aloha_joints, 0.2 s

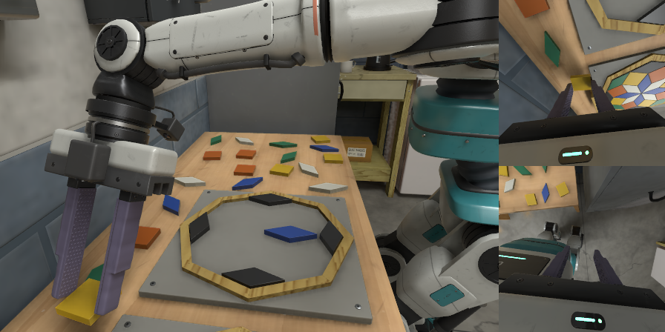R joints -22 128 82 134 -28 95 -98, 180 -180 280, 0 0 -100, 0 -100 0, 60. L joints 106 72 -115 66 -108 78 -88, 465 703 60, 4 45 -89, -99 -8 -8, 46. Torso joints 298. Base. Camera 198 865 310, 38 -84 -39, -92 -40 -2
[1.842, 1.253, -2.002, 1.150, -1.886, 1.366, -1.528, 0.36, -0.379, 2.235, 1.438, 2.333, -0.483, 1.664, -1.713, 0.47, 0.298, 0.000, 0.000, 0.000]

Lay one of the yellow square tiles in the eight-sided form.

[1.908, 1.412, -1.991, 1.458, -1.967, 1.461, -1.443, 0.34, -0.378, 2.235, 1.438, 2.334, -0.483, 1.664, -1.713, 0.47, 0.298, 0.000, 0.000, 0.000]
